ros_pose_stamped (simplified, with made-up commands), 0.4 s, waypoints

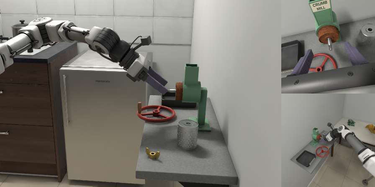R 804 118 129, 79 0 -61, 1 -100 1, 76. Base. Camera 811 -800 421, -8 94 -33, 100 9 1
pose: {position: {x: 0.8041, y: 0.1182, z: 0.1288}, orientation: {x: 0.898, y: 0.006, z: 0.439, w: 0.001}}
gripper: {position: 0.0758}
base: {forward: 0.0000, left: 0.0000, turn_left: 0.000}

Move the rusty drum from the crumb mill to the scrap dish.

pose: {position: {x: 0.8088, y: 0.1150, z: 0.1324}, orientation: {x: 0.890, y: -0.002, z: 0.456, w: 0.000}}
base: {forward: 0.0002, left: -0.0001, turn_left: 0.000}
